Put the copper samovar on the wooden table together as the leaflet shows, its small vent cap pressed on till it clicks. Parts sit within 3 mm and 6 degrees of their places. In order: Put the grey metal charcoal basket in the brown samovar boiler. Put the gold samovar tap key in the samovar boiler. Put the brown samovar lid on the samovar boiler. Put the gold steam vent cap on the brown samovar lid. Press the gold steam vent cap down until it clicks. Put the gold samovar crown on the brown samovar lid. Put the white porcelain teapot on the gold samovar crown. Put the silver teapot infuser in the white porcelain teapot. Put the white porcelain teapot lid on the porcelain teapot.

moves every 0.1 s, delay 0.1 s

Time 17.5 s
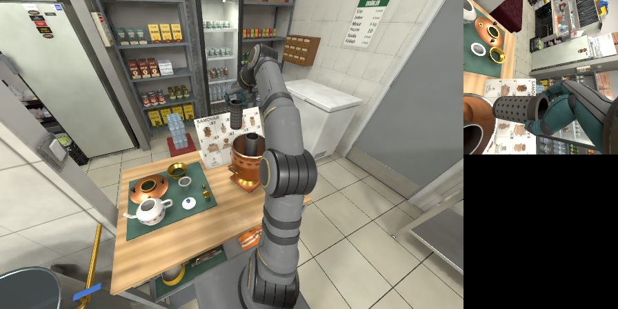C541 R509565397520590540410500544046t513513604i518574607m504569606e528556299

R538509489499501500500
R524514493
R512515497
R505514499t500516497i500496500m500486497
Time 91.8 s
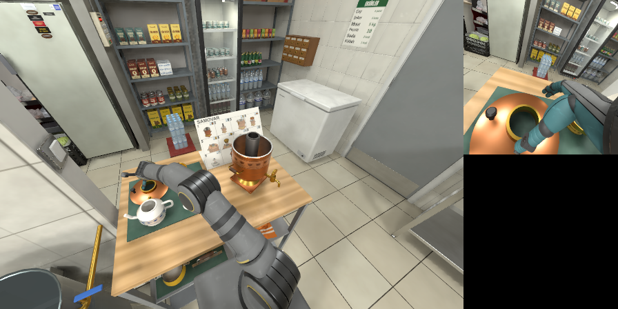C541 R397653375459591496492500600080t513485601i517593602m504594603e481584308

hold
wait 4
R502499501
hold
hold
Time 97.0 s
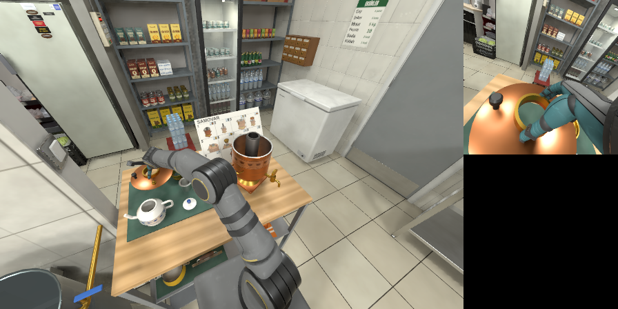C541 R410634377460591493483500599069t512498606i518580606m503580605e496570308

R564454509500495500500
R565454509500495500500
R565455509499494500500t503526501i499482501
R565455509499494500500
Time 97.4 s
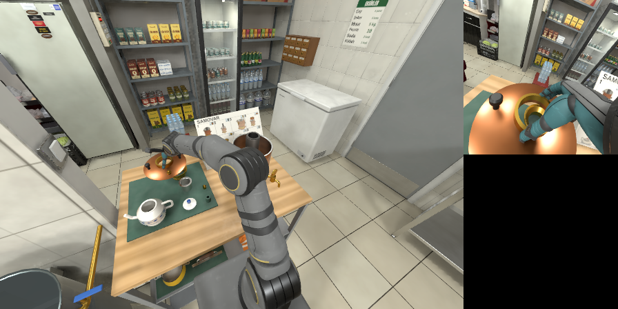C541 R427622379460591492478499598069t512498606i518580606m503580605e508563307

R565455509499494500500
R564455509500495500500
R564455510500495500500
R564456510500495500500
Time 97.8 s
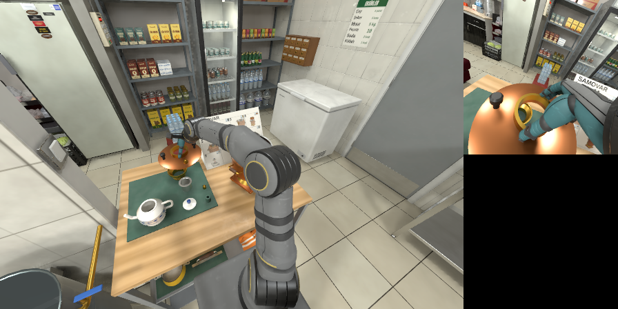C541 R449607383461591489472499596069t513498606i517580606m503580605e523556301

R565456510499494500500
R566456510499494500500e523497491
R566457510499494500500e522500494
R567459510500495500500e522502498
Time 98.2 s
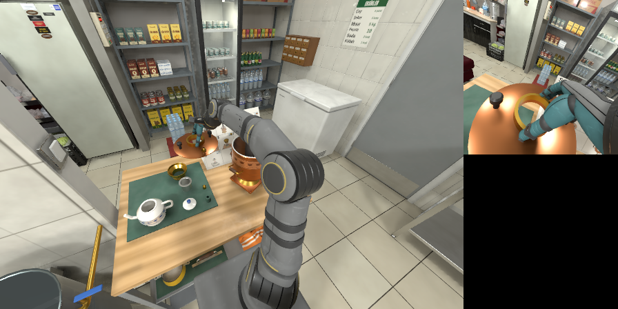C541 R468595385462591487467500594069t513498606i517580606m503580605e530555297

R569462511500495500500e521504501
R571466511500495500500t500526501
R574472511499495500500
R575478511499495501500
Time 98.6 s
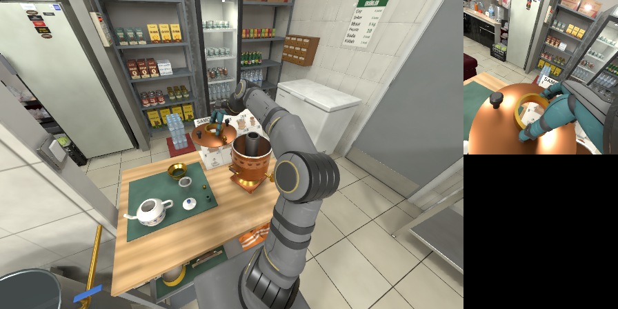C541 R489584389463592485462500592069t513498606i517580606m503580605e536556297

R576485512499495501500
R576492512500495501500
R571499511500495500500
R564504509500495500500
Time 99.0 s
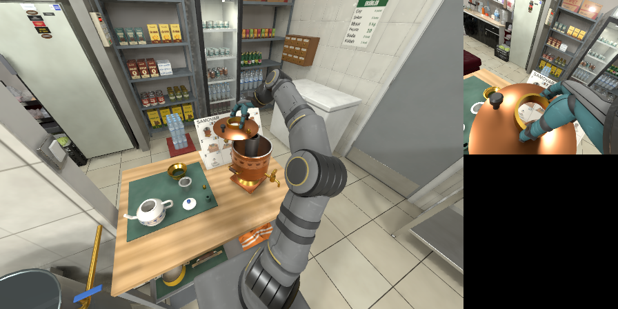C541 R511580392463591483457500590069t512498606i517580606m503580605e544561303

R549509507
R533512505
R519514503
R509513501
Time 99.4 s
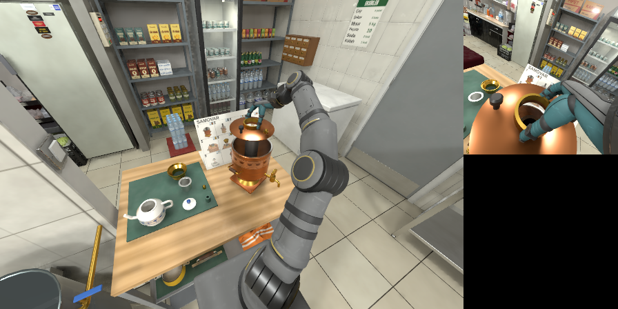C541 R524584394464591481454500589069t512498606i517580606m503580605e548565306

R504510500
R501506500
hold
hold
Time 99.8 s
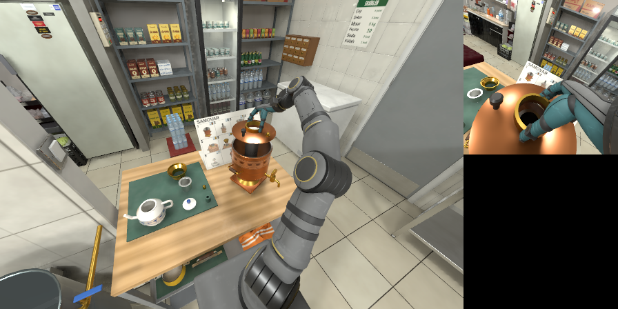C541 R525587394464591481454500589069t512498606i517580606m503580605e549565305

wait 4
R499499499
hold
hold
hold
R499498500
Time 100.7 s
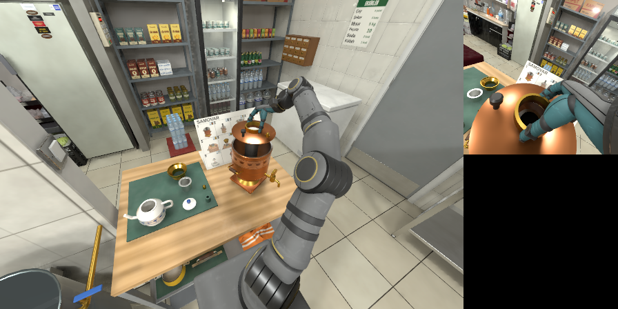C541 R525587394464591481454500589069t512498606i517580606m503580605e549564305

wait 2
R500502500
R500506499500499500500
R500510499
R500512499
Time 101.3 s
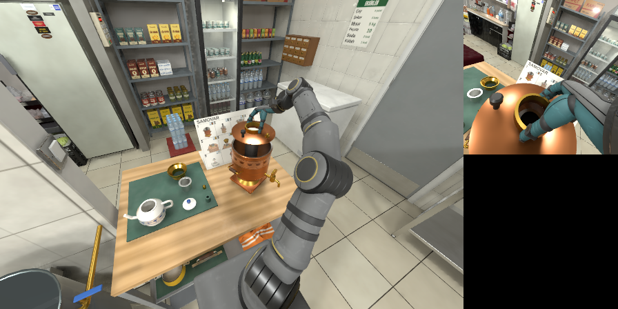C541 R525589394464591481453500589069t512498606i517580606m503580605e550564305

R500514500
R500516500
R500522500
R500527500e507501495
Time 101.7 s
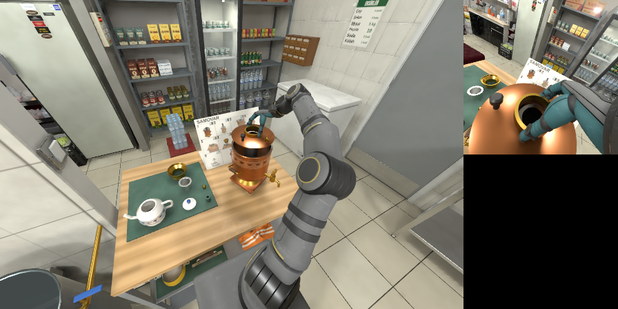C541 R525593394464591481453500588069t512498606i517580606m503580605e550564304

R500528500
R500525500t502525501i499481501m501489500
R500518500
R500513500
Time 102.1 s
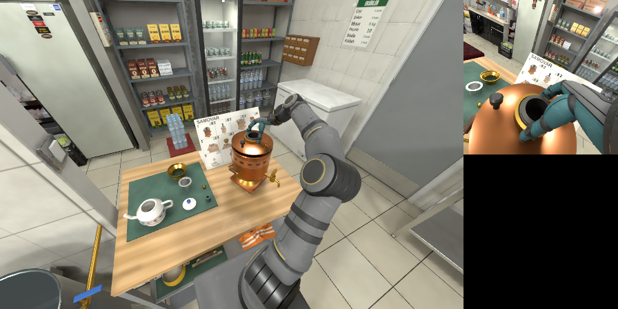C541 R525602394464591481453500588069t512498606i517580606m503580606e552565303

hold
hold
hold
hold
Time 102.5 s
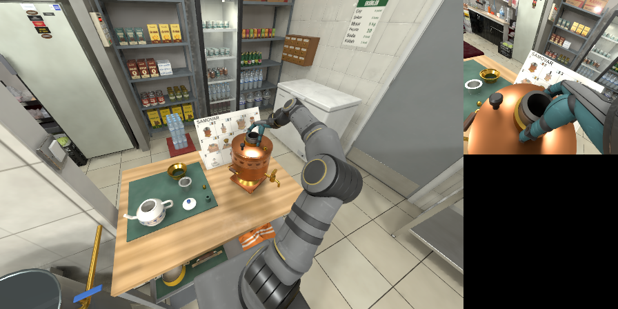C541 R525604394464591481453500588069t512498605i517580606m503580606e553565303

R500500500t501519502i499487501m501492500
Rt500506501i500496501m500497500
Rt500499500i500501500m500501500
Ri500501500
Rt500499500i500501500m500502500
Rt500499500i500502500m500502500
Rt500495498i500506499m500508500
Rt500491497i500507498m500509499
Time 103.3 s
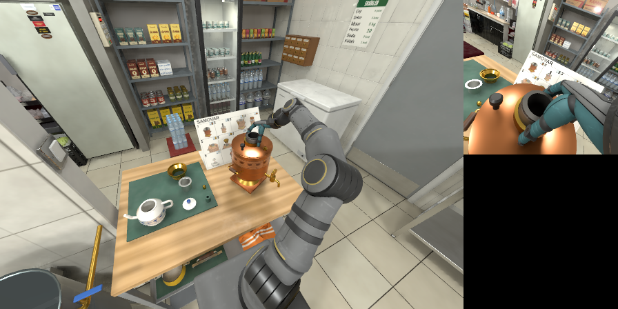C541 R525604394464591481453500588078t512494605i517585606m503584606e553565303

Rt501493497
Rt501497499m500504499
R500499500t500499500i500502499
R500493500
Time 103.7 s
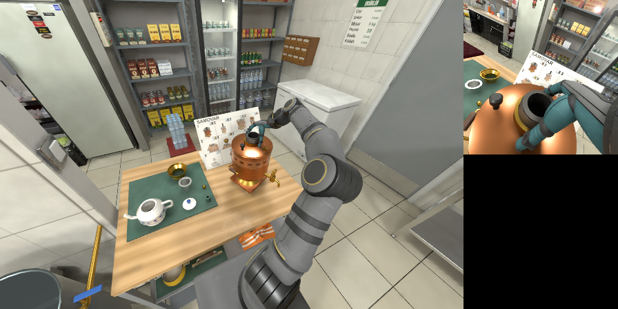C541 R525604394464591481453500588080t513488602i517590604m503591605e553565303

R500486500
R499476500
R498469500500500499500
R490468497502497498500
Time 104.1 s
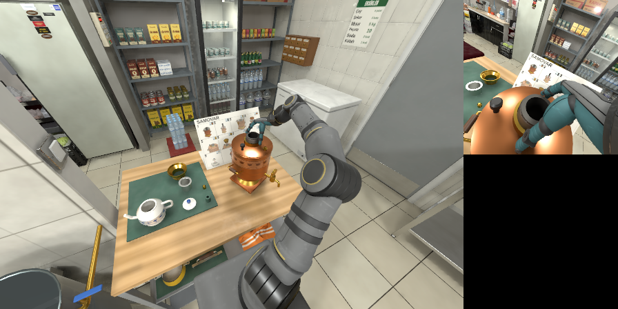C541 R525599394464591481453500588080t512487602i517588605m503592605e552564303

R479472494505493496500
R461479488508489494500
R445487482511485492500
R434495478512483490500
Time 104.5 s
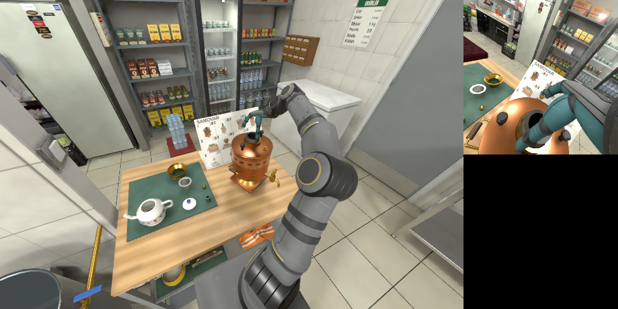C541 R518592392469594484447497585080t512487602i517588605m503592605e549562302

R430504477513482490500
R431517477513482490500e479485481
R435529479514482490500
R441541480514481489500
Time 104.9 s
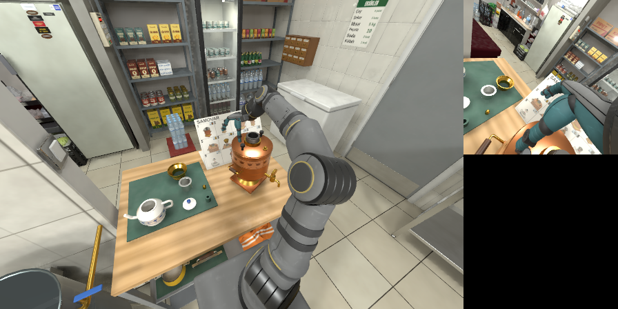C541 R495595384483598494430492571080t512487602i517588605m503592605e540556295

R447550482514481489500
R454557484514482489500
R459562486514482490500
R463565487513483491500i501503499
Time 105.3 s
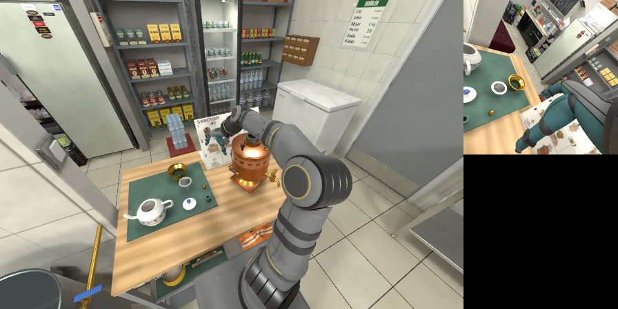C541 R481611379495600507417492555080t512487602i517588605m503592605e537555294

R466567488513483491500
R468568488513483491500
R469569488513483490500
R471567489512484491500
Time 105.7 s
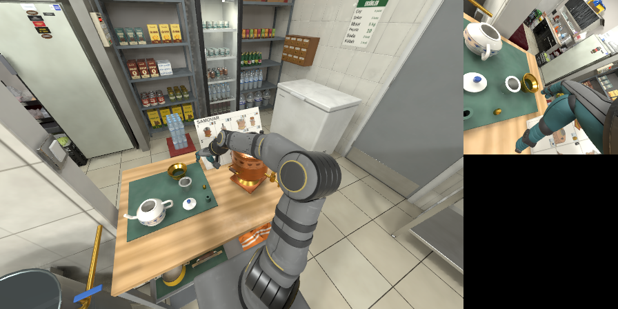C541 R471632376502598520408495538080t512487602i518591604m503592605e537558301

R475564490511485491500
R482557493509488493500
R490548495507491495500
R496536498504494497500
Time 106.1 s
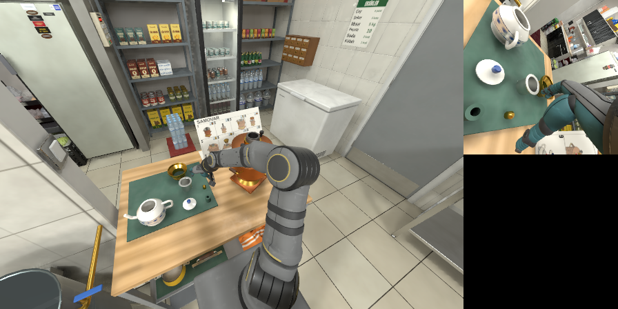C541 R464651374507595531403499524080t512487602i518591604m503592605e532562309

R500526499
R501515500
hold
hold
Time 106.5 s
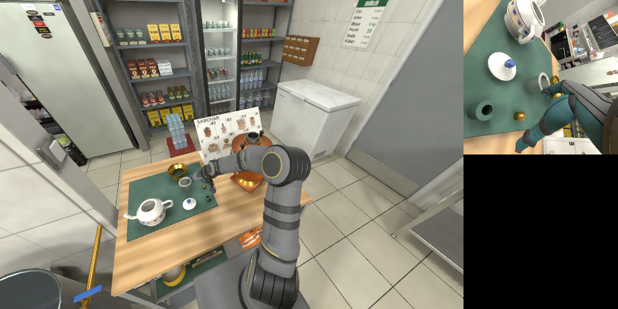C541 R464657374507594532402500521080t512487602i518591604m503592605e531564312

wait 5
R501500501
hold
hold
hold
R500504503t500504502i500496502m500496501
R501510506t500510502i500491502m500490501
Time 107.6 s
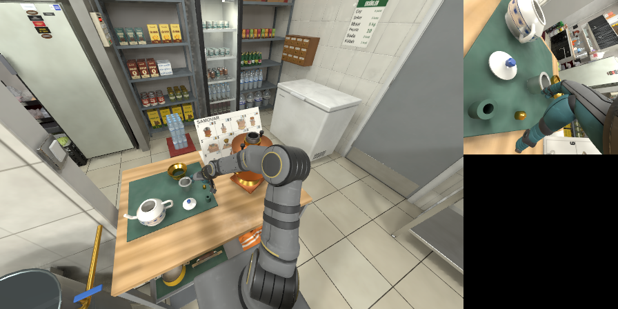C541 R464657374507594532402500521080t512487602i518591604m503592605e532565313

R501518509500501500500t500512502i500488502m500487501
R502523510t500512501i500489500m500488500
R502524508t500512500i500490500m500489500
R501524505t500511500i500490500m500489500
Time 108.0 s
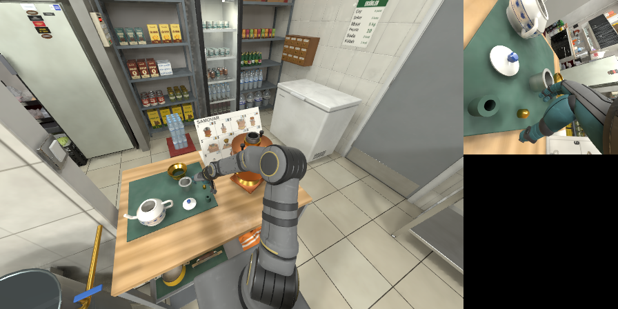C541 R464663376507594532402500522063t513501605i518576606m503578606e531568317

R501520502t500510500i500489500m500488500
R500517501t500501500i500501500m500499500
R500511500t500508499i500496499m500498499
Rt500501500i500497500m500497500
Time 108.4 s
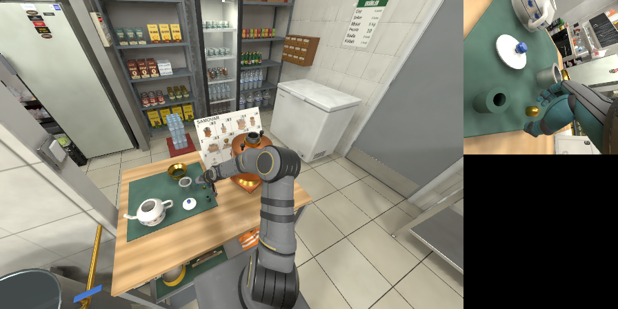C541 R465669377507594532402500522046t513510605i518569606m503568606e530571320

Rt500504500m500495500
Rt500501500i500499500m500499500
Rt501513498i500492499m500497499
Rt502522495i499485497m500494498
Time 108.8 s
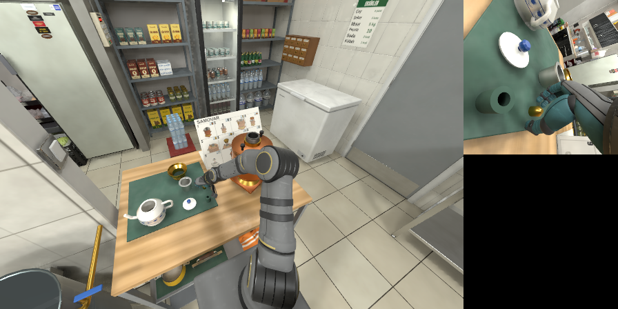C541 R465670377507594533402500522038t513514604i518565605m503565605e530571320

Rt502521495i499485497m500493498
R500500500t500507499i500494499m500495500
R500500499t499500501
hold
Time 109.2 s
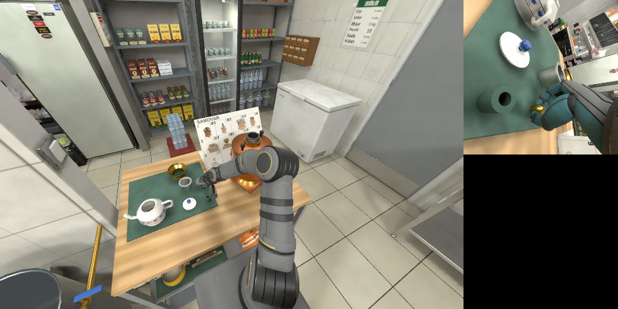C541 R465670377507594532402500522015t514529602i517555604m503558604e530571320

Rt500503500i500496500m500497500
R500500500t501505499i500495500
Rm500497500
Rt501506499i500494499m500497500
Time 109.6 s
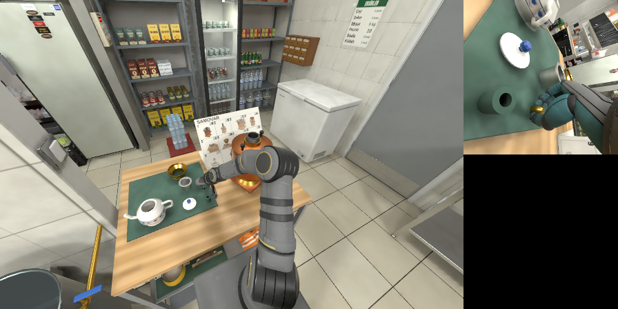C541 R465670377507594532402500522013t513529603i518554605m503555604e530571320

hold
Rt502507498i500494498m500498499
R500500500t502508498m500498500
R500495500i499493499
R501488500
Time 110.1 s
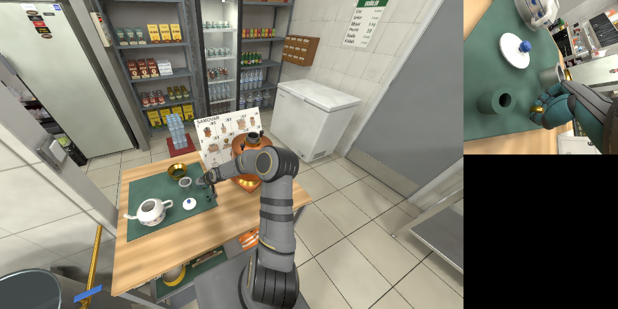C541 R464670377507594532402500522012t513529603i518553605m503553605e530571320

R505475500500499500500
R510463499t501509497i500492497m500497499
R517450497500498500500
R523441495500498500500
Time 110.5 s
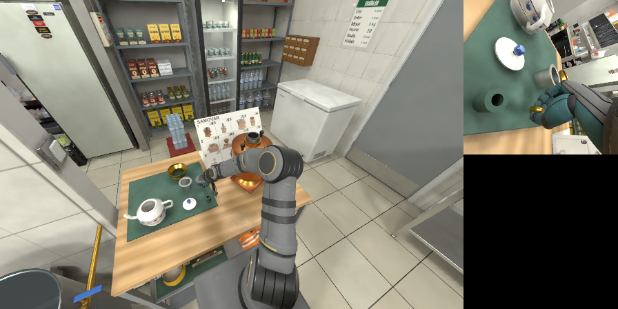C541 R466662377507594533402500521011t514529604i518553605m503553605e533567315

R528436494500497500500
R532434493
R533434493500497500500
R534434493
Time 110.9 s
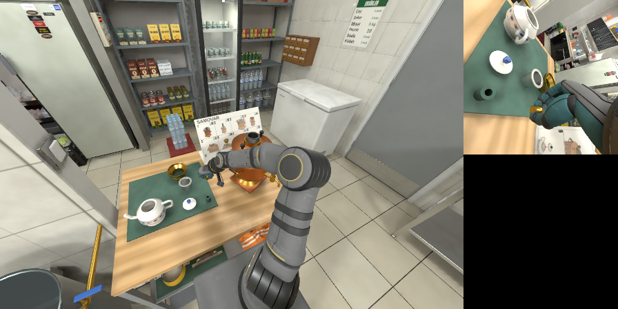C541 R474643375506594533402500519011t513529604i518553605m503553605e543560303

R534434493500497500500
R534434493
R535434494499497500500
R537435494499497500500
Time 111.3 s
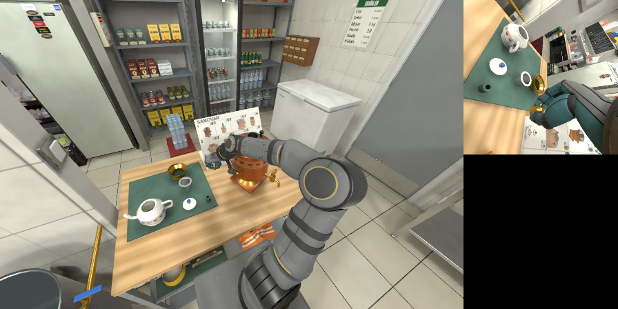C541 R483626373505594533401500517011t513529604i518553605m503553605e548558293

R540436496499497500500
R545439498500497500500
R551445501500497500500
R556452505500497500500t502510497
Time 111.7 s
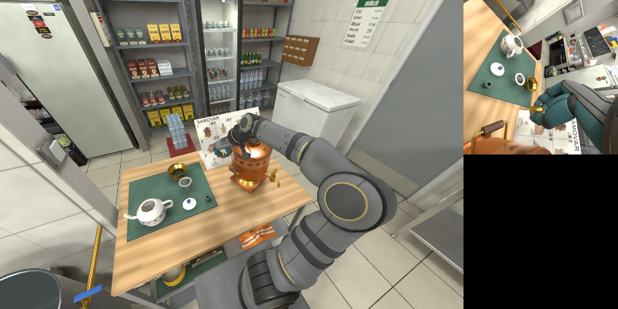C541 R496604371504594533401500513011t513529604i518553605m503553605e554558284

R562463511499497500500
R567474515499497499500
R569486519
R568495521500498499500
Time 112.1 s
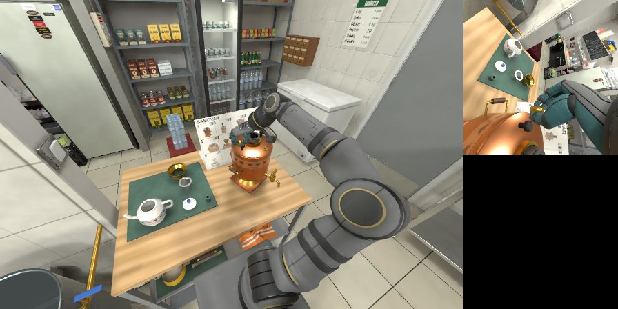C541 R512593373503594533401500510011t514529604i518553605m503553605e558560284

R561503520500498500500
R551508517500498500500
R535512512
R522514508
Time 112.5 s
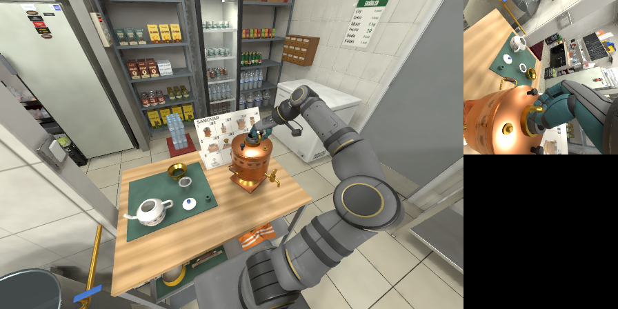C541 R533593380502594533400500508011t514529604i518553605m503553605e565566290

R511514504
R504513502
hold
hold
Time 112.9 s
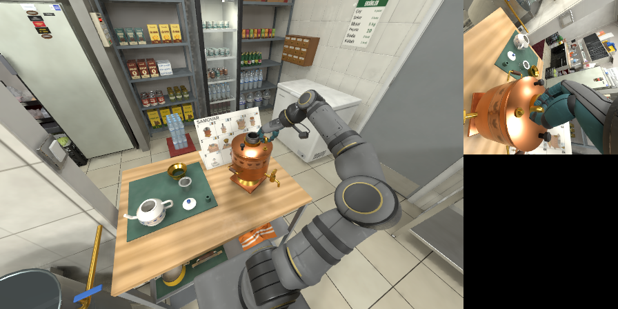C541 R537597381502594533400500507011t514529604i518553605m503553605e566568290

Rm501499500
hold
hold
hold
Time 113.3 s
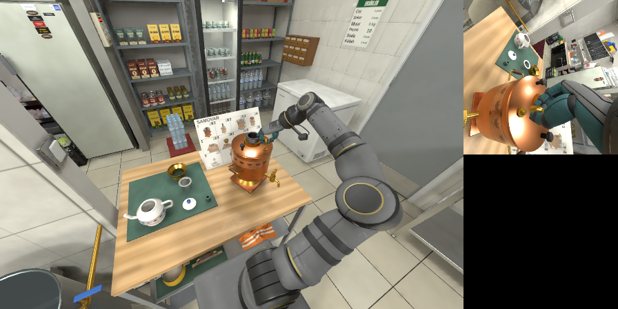C541 R537598381503594533400500507011t514529604i518553605m504553605e566568290

hold
hold
R499500501
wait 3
R500504500501500499500t502512496i499491498m500497500
R501507500502500499500i499491497m500497499
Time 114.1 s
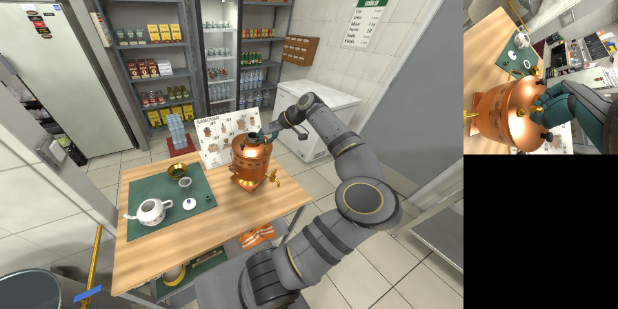C541 R537598381503594533400500507011t514530604i518553605m504554606e566568290

R502510500503500499500t503513495i499490497
R502511501
R501511501
R500511501
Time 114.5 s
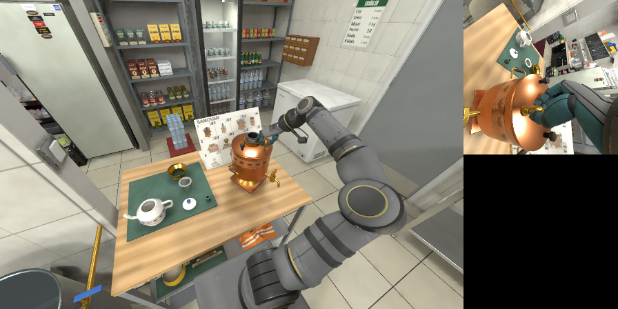C541 R538601381503593536400501507010t515530603i518553605m504553605e567568289

R500510500
R500510500
R500509500
R499508500
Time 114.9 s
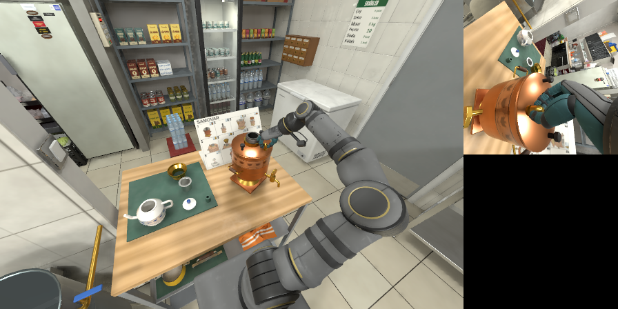C541 R538604381503593536400501507010t515530603i518553605m504553605e568569288

R499508501t501512496
R499508501
hold
hold
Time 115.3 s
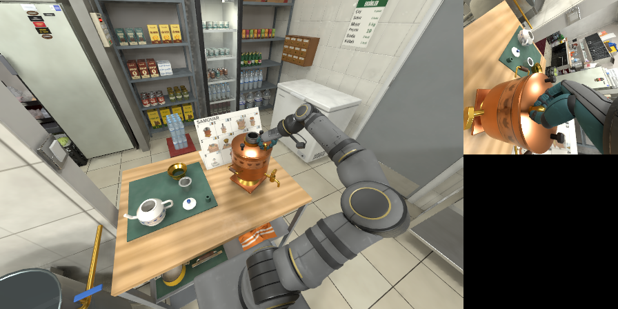C541 R538606381503593536400501508009t515531603i517552605m504553605e568569288

R500502502
R500499502
R500496502500500499500
R500495502t499511496
